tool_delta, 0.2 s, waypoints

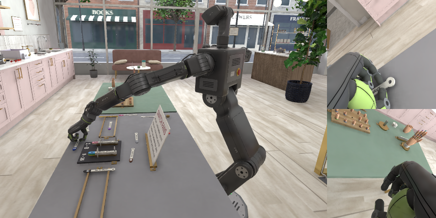R 232 293 1817, -1 100 1, -89 -1 45, 8, tips 18 30 107, 18 63 108, 6 43 74, -10 41 66, -21 39 60. L -450 561 1075, 0 100 1, 99 0 13, 1, tips 17 -34 106, 18 -57 108, 6 -44 67, -10 -41 60, -22 -40 54. Base. Camera 561, 1 32 95, 100 -2 0

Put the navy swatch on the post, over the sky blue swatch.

R500500500500500500499t500499500i500500500m500500500r500500500l501500499 L500502483500500503499t500498499i500503499m500500500r500500500l500500500 B500500500
